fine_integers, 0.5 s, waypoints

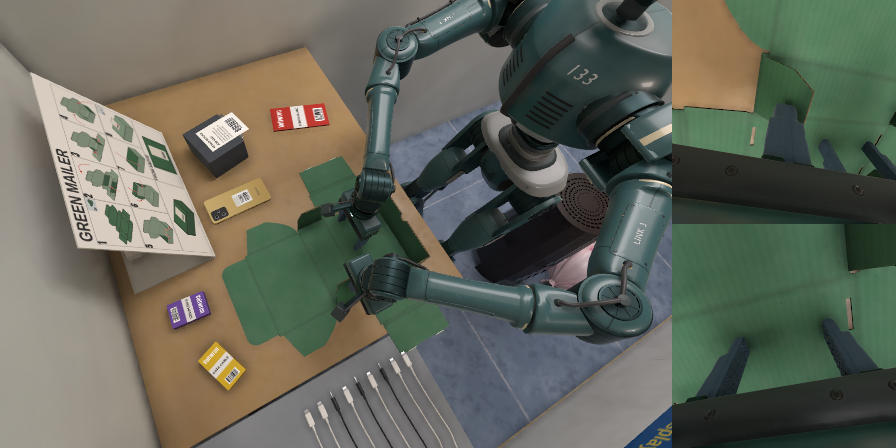R 518 79 16, 13 2 -99, 14 -99 0, 76. L 567 222 57, 9 -20 -97, 13 -97 21, 0. Base. Camera 708 346 766, -20 -36 -91, -94 33 7
51846,7882,1587,-31180,-2127,-2131,7600,56689,22215,5657,29213,2016,1126,0,0,0,0

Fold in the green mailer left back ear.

51737,7943,285,-31165,-2151,-2045,7600,57090,20618,2137,27954,1851,1646,14,0,-6,-3
